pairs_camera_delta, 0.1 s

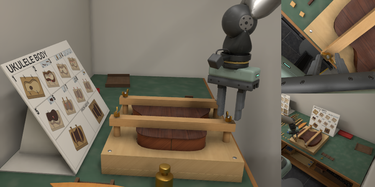R 223 49 720, -1 95 30, -75 -21 62, 34. Base. Camera 398, 1 -95 -31

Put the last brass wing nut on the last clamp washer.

position x=+0 y=-16 z=-4
